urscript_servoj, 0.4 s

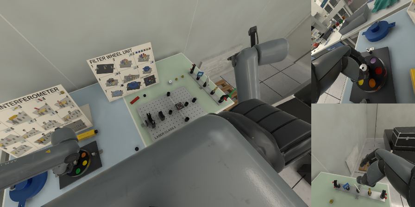R joints -24 28 44 134 17 -83 86, 337 -624 319, 64 -5 -77, -9 -100 -1, 19, tips 17 22 123, 26 71 125, 6 44 75, -13 40 66. L joints 63 81 -110 135 62 -89 -163, 310 342 62, 1 1 -100, 50 -87 0, 22, tips 17 -27 123, 25 -65 125, 6 -66 124, -14 -43 56. Torso joints 794. Base. Head -28 60. Camera 109 -31 672, 44 -23 -87, -47 -88 0
servoj([-0.4188, 0.4854, 0.7762, 2.3469, 0.2906, -1.4516, 1.5068]) # right
rq_move(204) # right
set_thumb([0.017, 0.022, 0.123]) # right
set_index([0.026, 0.071, 0.125]) # right
set_middle([0.006, 0.044, 0.075]) # right
set_ring([-0.013, 0.040, 0.066]) # right
servoj([1.0910, 1.4082, -1.9139, 2.3630, 1.0871, -1.5499, -2.8486]) # left
rq_move(197) # left
set_thumb([0.017, -0.027, 0.123]) # left
set_index([0.025, -0.065, 0.125]) # left
set_middle([0.006, -0.066, 0.124]) # left
set_ring([-0.014, -0.043, 0.056]) # left
set_torso([0.794])
set_base([0.000, 0.000, 0.0000])
set_head([-0.4931, 1.0532])

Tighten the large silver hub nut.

set_index([0.025, 0.071, 0.125]) # right
servoj([1.0893, 1.4097, -1.9201, 2.3693, 1.0700, -1.5513, -2.8569]) # left
rq_move(184) # left
set_thumb([0.017, -0.024, 0.124]) # left
set_index([0.025, -0.067, 0.125]) # left
set_middle([0.006, -0.069, 0.125]) # left
set_ring([-0.013, -0.043, 0.057]) # left
